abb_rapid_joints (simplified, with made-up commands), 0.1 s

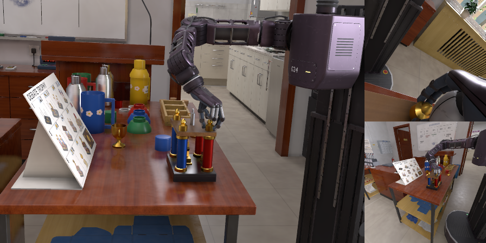R joints 91 32 -110 93 129 -65 -89, 413 -39 930, 0 0 -100, -71 70 0, 21, tips 13 22 105, 20 56 106, 6 56 106, -8 33 55, -18 33 50. Torso joints 687. Base. Camera 1051 1065 1245, -43 -87 -23, -90 43 5
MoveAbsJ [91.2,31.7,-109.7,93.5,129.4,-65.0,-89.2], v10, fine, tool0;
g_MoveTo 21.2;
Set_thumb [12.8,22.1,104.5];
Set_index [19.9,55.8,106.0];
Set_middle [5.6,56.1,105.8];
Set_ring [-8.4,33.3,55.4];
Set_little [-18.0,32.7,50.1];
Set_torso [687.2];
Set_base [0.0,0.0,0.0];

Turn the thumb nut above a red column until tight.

MoveAbsJ [90.3,30.1,-108.6,91.4,129.2,-69.3,-93.9], v100, fine, tool0;
g_MoveTo 5.6;
Set_thumb [12.7,29.1,102.5];
Set_index [19.9,50.8,104.0];
Set_middle [4.6,52.1,103.8];
Set_ring [-8.4,34.3,54.4];
Set_little [-18.0,32.7,49.1];
Set_base [0.0,-0.1,0.0];
